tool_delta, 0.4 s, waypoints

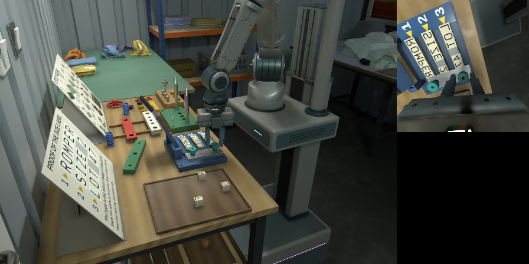R 48 508 905, 0 100 0, 99 0 10, 33. Base. Camera 569, -1 46 89, 100 1 0

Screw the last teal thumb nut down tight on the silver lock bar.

R500500500500500389500 B500500500
